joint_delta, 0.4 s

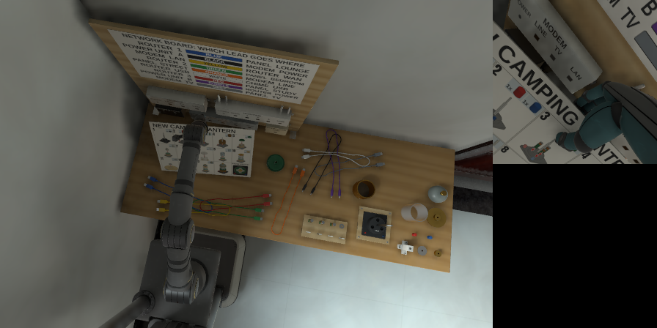R joints -4 39 0 63 2 48 -2, 641 58 243, -12 -1 -99, 99 10 -12, 30, tips 13 18 104, 18 60 105, 4 60 105. Torso joints 574. Base. Camera 318 -169 1356, 19 2 -98, 17 -99 1

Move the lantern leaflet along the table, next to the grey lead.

R500500500500500500500487t500505500i500492500m500492500 B500500500
